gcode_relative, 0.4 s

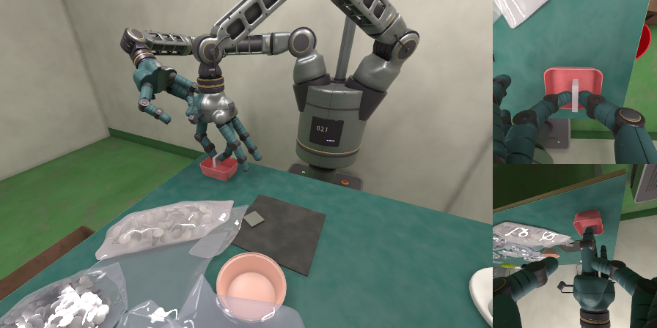R 678 -464 209, 24 71 -66, -95 31 0, 62, tips 0 -47 222, 37 164 206, 0 44 224, -37 161 210. L 668 -308 81, -1 1 -100, 1 -100 -1, 7, tips 0 20 232, 37 -132 229, 0 -16 235, -37 -146 222. Camera 1276 129 491, -76 -39 -52, -46 89 -1

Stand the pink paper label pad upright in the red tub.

T1 G91 G1 X-1.3 Y-0.6 Z0.1 A0.0 B0.0 C0.0 S61.8
T2 G91 G1 X-0.9 Y-0.7 Z-30.7 A0.0 B0.0 C0.0 S0.0
